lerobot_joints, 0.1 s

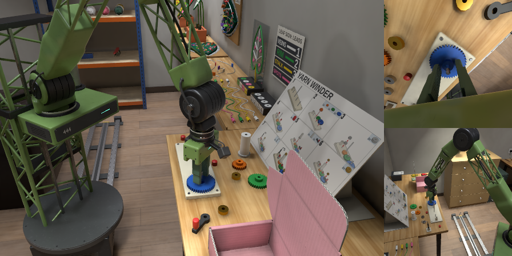R joints 7 39 111 -1 30 -6, 797 -93 34, 0 -1 -100, -2 -100 1, 33. Torso joints 585. Base. Camera 1128 -697 580, -45 75 -48, 86 51 0
{"j1.pos": 7.1, "j2.pos": 39.2, "j3.pos": 110.8, "j4.pos": -0.7, "j5.pos": 29.7, "j6.pos": -5.5, "grip.pos": 31, "t1.pos": 585.5, "forward.pos": 0.0, "left.pos": 0.0, "turn_left.pos": 0.0}

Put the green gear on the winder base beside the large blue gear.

{"j1.pos": 7.0, "j2.pos": 37.3, "j3.pos": 109.9, "j4.pos": -0.7, "j5.pos": 32.5, "j6.pos": -5.6, "grip.pos": 31, "t1.pos": 585.6, "forward.pos": 0.0, "left.pos": 0.0, "turn_left.pos": 0.0}
